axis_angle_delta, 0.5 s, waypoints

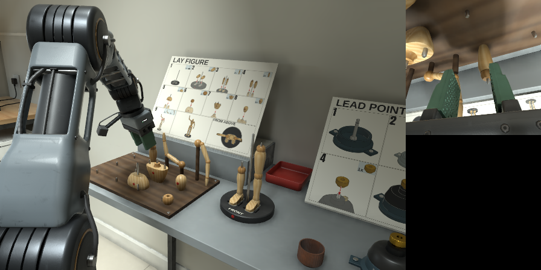R 476 337 94, 34 -3 -94, 7 100 -1, 40. Base. Camera -28 -338 387, 72 63 -31, 67 -75 3

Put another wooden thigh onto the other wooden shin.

position: 0.4 1.8 -1.1; rotation: 0.41 -0.10 -0.91 1.0
base: 0.0 0.0 0.0
